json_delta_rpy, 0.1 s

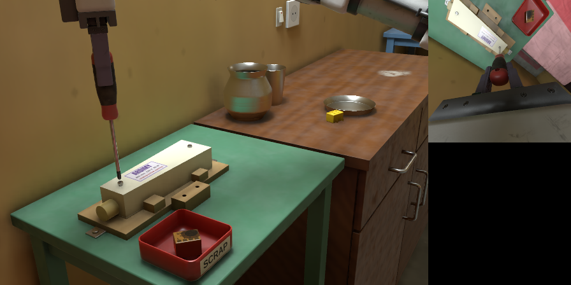R 751 330 1018, 0 0 -100, -77 63 0, 31. Base. Camera 243 770 1179, 54 -75 -39, -82 -57 -3

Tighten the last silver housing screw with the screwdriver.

{"arm": {"position": {"x": -0.6, "y": 0.8, "z": -0.3}, "rotation": {"roll": 0.0, "pitch": 0.0, "yaw": 12.4}, "grip": 0.19}}
